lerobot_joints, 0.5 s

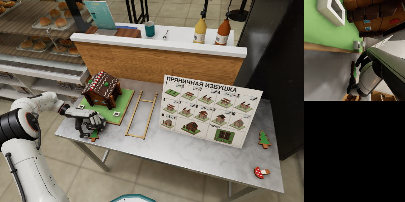R joints -27 52 80 -74 117 51, 525 95 6, -66 -28 -70, 38 -93 1, 28, tips 23 32 155, 24 101 156, 9 62 105, -14 57 94, -30 56 84. Torso joints 528. Base. Camera 95 -279 837, 60 5 -80, -3 -100 -9
{"j1.pos": -26.5, "j2.pos": 51.6, "j3.pos": 80.0, "j4.pos": -73.9, "j5.pos": 117.2, "j6.pos": 51.2, "grip.pos": 21, "thumb_x.pos": 23.1, "thumb_y.pos": 31.9, "thumb_z.pos": 154.8, "index_x.pos": 23.5, "index_y.pos": 101.1, "index_z.pos": 156.3, "middle_x.pos": 8.8, "middle_y.pos": 62.0, "middle_z.pos": 105.2, "ring_x.pos": -13.9, "ring_y.pos": 56.8, "ring_z.pos": 94.0, "little_x.pos": -29.8, "little_y.pos": 55.5, "little_z.pos": 84.4, "t1.pos": 528.2, "forward.pos": 0.0, "left.pos": 0.0, "turn_left.pos": 0.0}

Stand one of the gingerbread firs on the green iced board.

{"j1.pos": -26.5, "j2.pos": 51.6, "j3.pos": 80.4, "j4.pos": -73.5, "j5.pos": 116.5, "j6.pos": 51.8, "grip.pos": 13, "thumb_x.pos": 24.5, "thumb_y.pos": 39.7, "thumb_z.pos": 153.7, "index_x.pos": 24.8, "index_y.pos": 91.1, "index_z.pos": 154.7, "middle_x.pos": 8.8, "middle_y.pos": 62.0, "middle_z.pos": 102.2, "ring_x.pos": -13.9, "ring_y.pos": 57.8, "ring_z.pos": 90.9, "little_x.pos": -29.8, "little_y.pos": 55.5, "little_z.pos": 82.5, "t1.pos": 528.1, "forward.pos": 0.1, "left.pos": 0.1, "turn_left.pos": 0.0}
